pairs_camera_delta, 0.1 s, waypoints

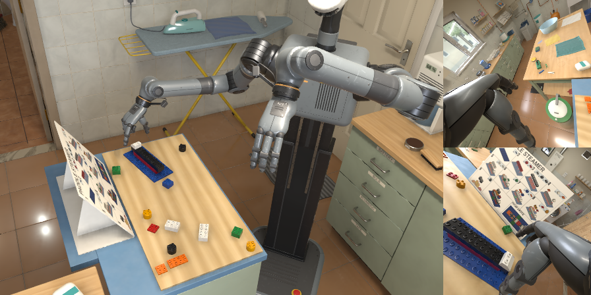R -356 -46 1784, -5 79 61, -72 39 -58, 70, tips 17 -12 122, 29 105 124, 6 43 78, -13 40 67. L 107 8 1057, -5 79 62, 35 -56 75, 96, tips 17 13 122, 29 -106 123, 6 -107 125, -18 -107 121. Camera 1191, 5 -79 -62

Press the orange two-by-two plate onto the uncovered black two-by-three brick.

R: position x=+0 y=+0 z=+1 grip=-6 thumb thumb_x=+0 thumb_y=+8 thumb_z=+2 index index_x=-1 index_y=-6 index_z=+2 middle middle_x=+0 middle_y=+1 middle_z=-3 ring ring_x=+0 ring_y=+0 ring_z=+0 | L: position x=+1 y=+0 z=+0
